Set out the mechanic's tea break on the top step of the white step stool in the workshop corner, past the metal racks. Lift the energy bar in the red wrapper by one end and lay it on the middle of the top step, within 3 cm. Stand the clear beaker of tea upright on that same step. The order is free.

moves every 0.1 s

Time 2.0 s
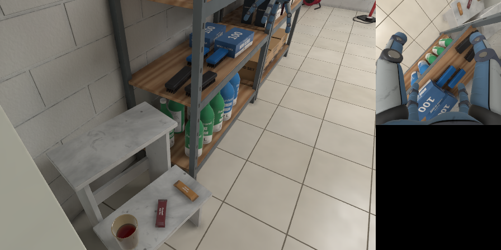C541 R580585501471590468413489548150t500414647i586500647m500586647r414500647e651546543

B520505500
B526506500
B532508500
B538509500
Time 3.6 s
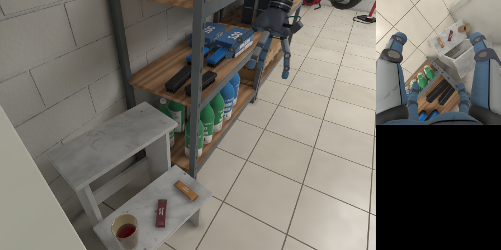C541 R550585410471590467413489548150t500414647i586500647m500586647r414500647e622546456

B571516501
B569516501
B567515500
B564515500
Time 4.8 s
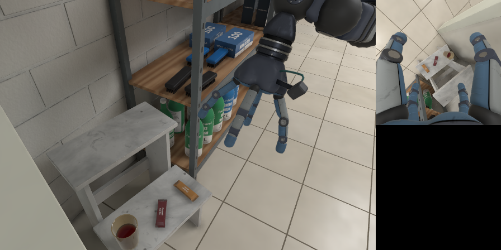C541 R527585342471590467413489548150t500414647i586500647m500586647r414500647e598546386

B520505500
B513503500
hold
hold
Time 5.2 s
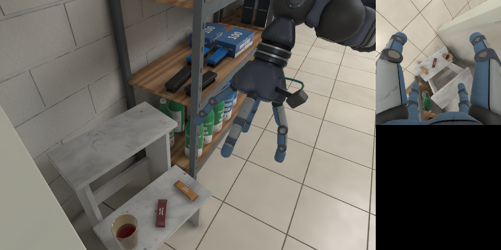C541 R526585338471590468413489548150t500414647i586500647m500586647r414500647e596546380

hold
hold
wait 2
Ri502500499r498500499
Ri510500496r490500496
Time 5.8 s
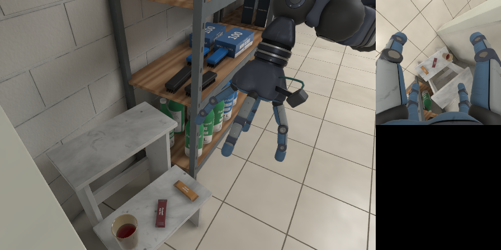C541 R526585338471590467413489548150t500414647i587500646m500586647r413500646e596546380

Ri517500491r483500491
Ri516500491r484500491
Ri516500490r484500490
Ri515500489r485500489
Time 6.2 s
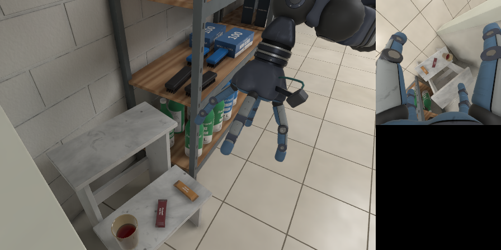C541 R526585338471590467413489548150t500414647i606500636m500586647r394500636e596546380

Ri510500492r490500492
Ri506500495r494500495
hold
R499499501t500503500m500497500
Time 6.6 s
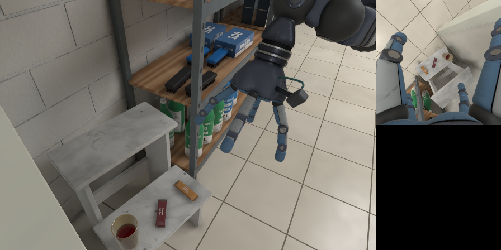C541 R526585338471590467413489548150t500414647i615500629m500586647r385500629e596546380

R497498502501501499500t500507500m500493500
R493497505502502499500t500510500m500490500
R489497508503504499500t500511500m500490500
R485496511503506500500t500509500m500490500
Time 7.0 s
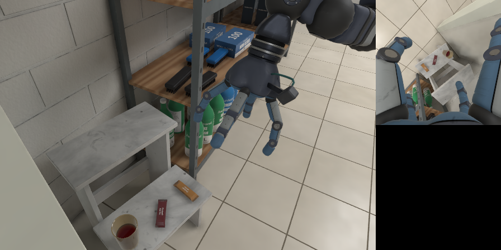C541 R522583341471592472415489551132t500426647i615500629m500574647r385500629e596546381

R481496513504508503500t500507500m500490500
R479497514504510506500t500505500m500489500
R477499515502512508500t500505500m500489500
R477500514499513509500t500506500m500489500
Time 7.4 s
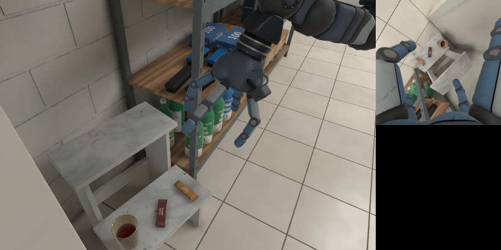C541 R512583347459589481425480563112t500434647i615500629m500562647r385500629e597546382

R478502513495514509500t500507500m500489500
R481502512494515508500t500508500m500489500
R482502512493515507500t500508500m500489500
R482502512492515506500t500508500m500489500
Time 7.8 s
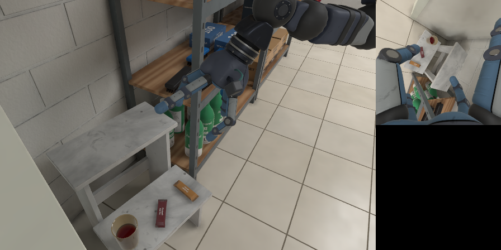C541 R503583353446583484444479580090t500443647i615500629m500549647r385500629e598546384

R483501512492515506500t500508500m500495500
R483500511493515506500t500507500m500496500
R484500511493515505500t500508500
R484500511494516505500t500505500
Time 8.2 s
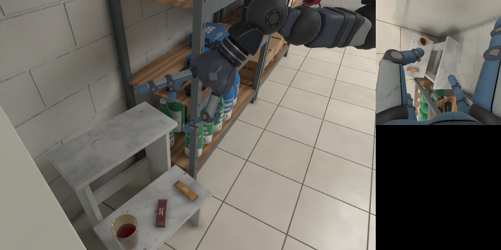C541 R496583358437577488465486592076t500452647i615500629m500544647r385500629e598546384

R484500511495516505500t500505500
R485499510495516505500t500503499m500495499
R485499511495517505500t500506499i497500502m500490498r503500502
R486499511496517505500t500502500i500500499m500500499r500500499
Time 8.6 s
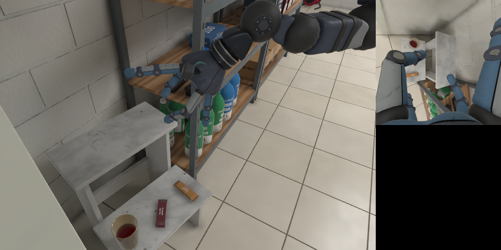C541 R489583362430571499489492599064t500458646i613500631m500538646r387500631e595546382

R486498510496516504500i501500499m500503500r499500499
R486497510497517504500
R486497510497517505500
R488497508498516504500
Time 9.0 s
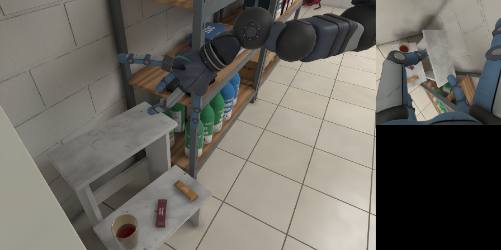C541 R483581367427567513514497599069t500457647i615500629m500542646r385500629e589545378

R490497509498515504500
R492496506499513503500
R495498505499509502500
R497499502499505501500
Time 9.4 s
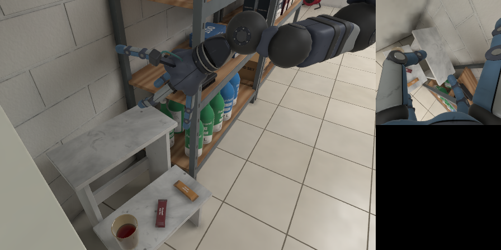C541 R480580370427564523530500595069t500457647i615500629m500543646r385500629e583543373

hold
hold
R500500500
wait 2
R500503500e499503499
R500507500e499507499
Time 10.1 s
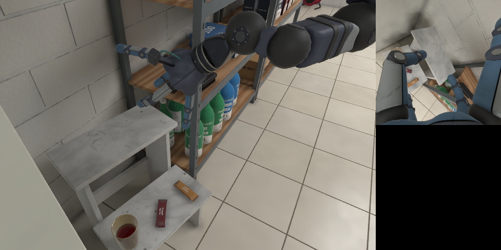C541 R480581370427564524531500595069t500457647i615500629m500543646r385500629e583544373

R500510500e499510499
R500513500e500513500
R500516500e500517500
R500520500e500520500
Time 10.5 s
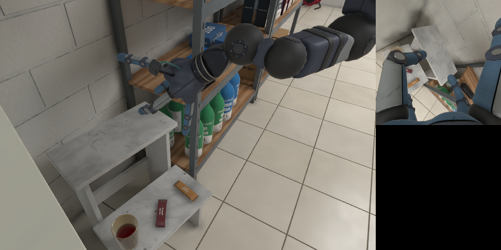C541 R480586370427564524531500595069t500457647i615500629m500543646r385500629e583549373

R500522500e500521500
R500525500e501521500
R500526500e501521501
R500524500e500521500
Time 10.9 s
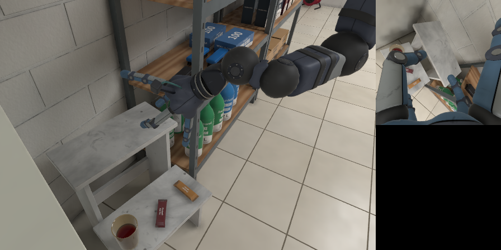C541 R480597370427564524531500595069t500457647i615500629m500543646r385500629e583558373

R500520500e500521500
R500519500e500521500
R500520500e500521500
R500521500e500521500
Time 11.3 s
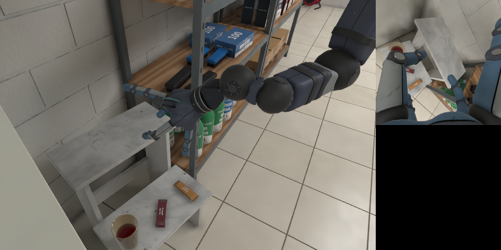C541 R480606370427564524531500595069t500457647i615500629m500543646r385500629e583567373

R500522500e500521500
R500522500e500521500
R500521500e500521500
R500519500e499521499
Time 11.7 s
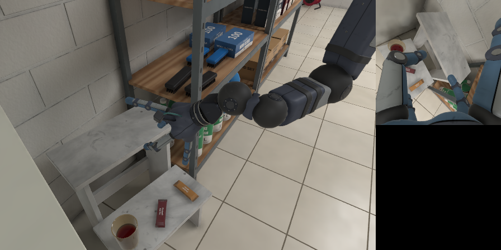C541 R480615370427564524531500595069t500457647i615500629m500543646r385500629e583577373

R500520500e500521499
R500521500e500521500
R500522500e500521500
R500521500e500521500
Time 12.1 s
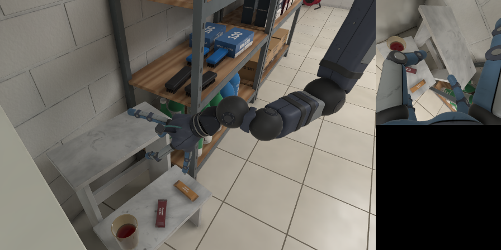C541 R480624370427564524531500595069t500457647i615500629m500543646r385500629e583586373

R500520500e500521499
R500521500e500521500
R500521500e500521500
R500521500e500521499
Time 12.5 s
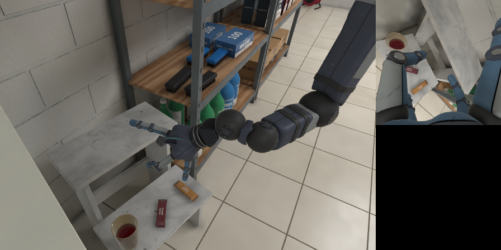C541 R480633370427564524531500595069t500457647i615500629m500543646r385500629e583595373

R500521500e500521500
R500521500e500521500
R500521500e500521500
R500520500e500521499
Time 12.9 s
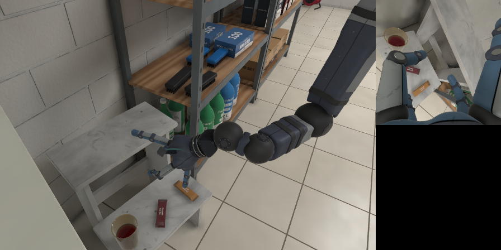C541 R480643370427564524531500595069t500457647i615500629m500543646r385500629e583604373

R500521500e500521499
R500521500e500521500
R500521500e500521500
R500520500e500521499
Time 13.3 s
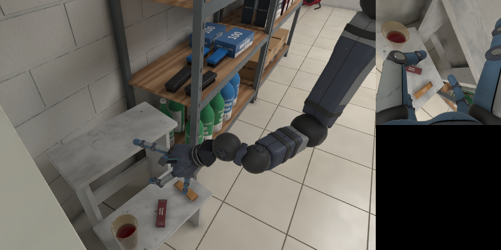C541 R480652370427564524531500595069t500457647i615500629m500543646r385500629e583613373

R500521500e500521500
R500522500e500521500
R500522500e500521500
R500521500e500521500
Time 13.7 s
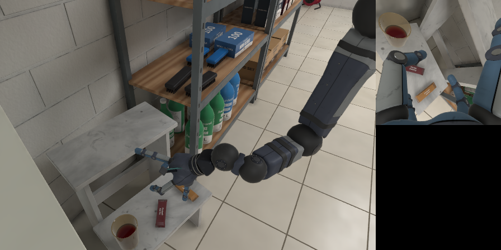C541 R480661370427564524531500595069t500457647i615500629m500543646r385500629e583622373

R500520500e500521499
R500521500e500521500
R500520500e500521499
R500518500e499521499
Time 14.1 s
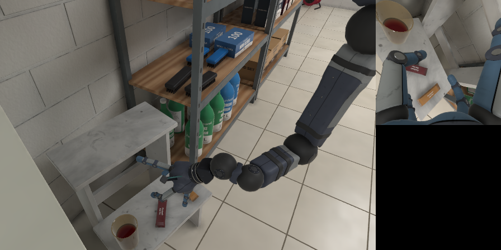C541 R480670370427564524531500595069t500457647i615500629m500543646r385500629e583631373

R500515500e498521498
R500512500e499515499
R500508500e500509499
R500504500
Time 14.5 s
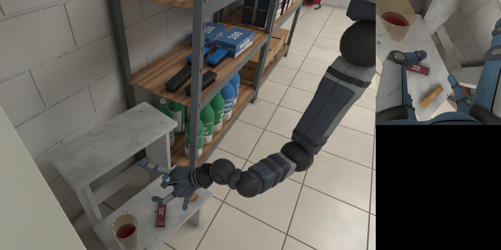C541 R480675370427564524531500595069t500457647i615500629m500543646r385500629e583638373

hold
hold
R496505504t500504500m500497501
R491510510t500505500m500496501
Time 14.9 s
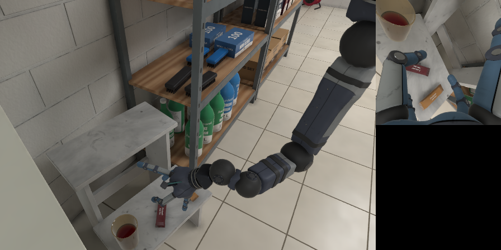C541 R479676370427564524531500595068t500458647i615500629m500542646r385500629e583638373

R484515517t500506500m500495500
R480517522500501500500t500505500m500494500
R480513522t500502500m500497500
R483508517t500506498i498500502m500491497r502500502
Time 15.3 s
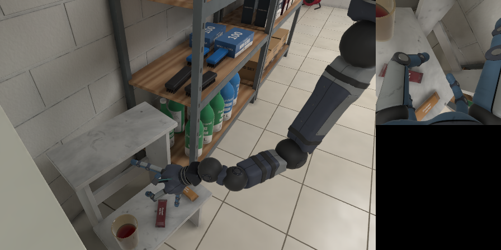C541 R471682379428564525532500595056t500464647i615500629m500537647r385500629e579637375

R489509510t500502500i499500500m500498500r501500500
R492511504t500503499i499500500m500496499r501500500
R487508500t500506498i496500503m500491497r504500503
R481503500t500499501i502500499m500500501r498500499
